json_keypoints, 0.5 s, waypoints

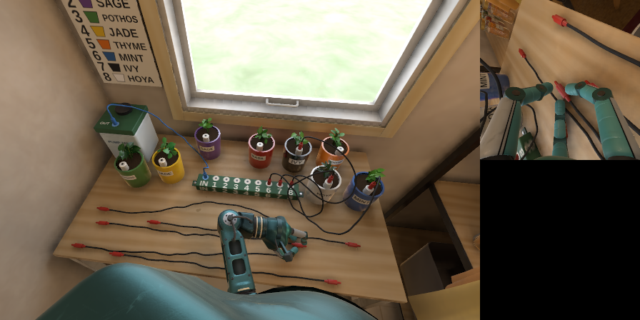R 393 81 24, 42 -54 -72, -44 57 -69, 26, tips 0 -22 152, 16 9 151, -19 11 152. Base. Head 41 52. Camera 86 50 764, 47 41 -78, 66 -75 0
{"arm": {"points": [342.6, 146.1, 110.9, 403.4, 67.6, 39.8, 383.1, 93.8, 8.2], "thumb": [0.0, -22.1, 152.3], "index": [16.4, 9.5, 150.8], "middle": [-19.5, 11.3, 152.4]}, "base": [0.0, 0.0, 0.000], "head": [0.721, 0.900]}

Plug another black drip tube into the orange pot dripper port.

{"arm": {"points": [344.3, 141.1, 101.8, 405.7, 61.9, 31.6, 384.4, 89.5, -1.7], "thumb": [0.0, -21.8, 152.7], "index": [19.6, 11.2, 151.9], "middle": [-18.6, 11.0, 152.5]}}
